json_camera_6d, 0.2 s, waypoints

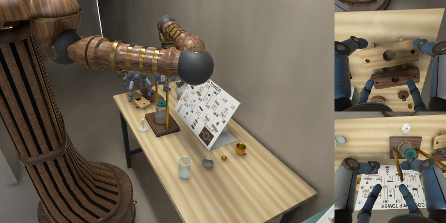R 14 -143 1212, 5 79 61, 36 -59 72, 76, tips 0 -48 179, 48 0 178, 0 48 179, -47 0 178. L -196 -137 1626, 0 81 59, -93 -21 29, 150, tips 0 85 179, 85 0 179, 0 -85 179, -85 0 179. Base. Camera 1642, 0 -82 -58
{"right": {"position": [0.014, -0.143, 1.212], "rotation": [-0.930, -0.189, 0.316, 0.365, -0.587, 0.723], "gripper": 0.076, "thumb": [0.000, -0.048, 0.179], "index": [0.048, 0.000, 0.178], "middle": [0.000, 0.048, 0.179], "ring": [-0.047, 0.000, 0.178]}, "left": {"position": [-0.196, -0.137, 1.626], "rotation": [-0.357, 0.546, -0.758, -0.934, -0.210, 0.288], "gripper": 0.150, "thumb": [0.000, 0.085, 0.179], "index": [0.085, 0.000, 0.179], "middle": [0.000, -0.085, 0.179], "ring": [-0.085, 0.000, 0.179]}, "base": [0.000, 0.000, 0.000]}

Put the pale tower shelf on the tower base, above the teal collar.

{"right": {"position": [0.026, -0.101, 1.184], "rotation": [-0.929, -0.180, 0.322, 0.365, -0.584, 0.726], "gripper": 0.076, "thumb": [0.000, -0.048, 0.179], "index": [0.047, 0.000, 0.178], "middle": [0.000, 0.048, 0.179], "ring": [-0.047, 0.000, 0.179]}, "left": {"position": [-0.197, -0.124, 1.632], "rotation": [-0.359, 0.538, -0.763, -0.933, -0.212, 0.290], "gripper": 0.151, "thumb": [0.000, 0.085, 0.179], "index": [0.085, 0.000, 0.179], "middle": [0.000, -0.085, 0.179], "ring": [-0.085, 0.000, 0.179]}, "base": [0.000, 0.000, 0.000]}
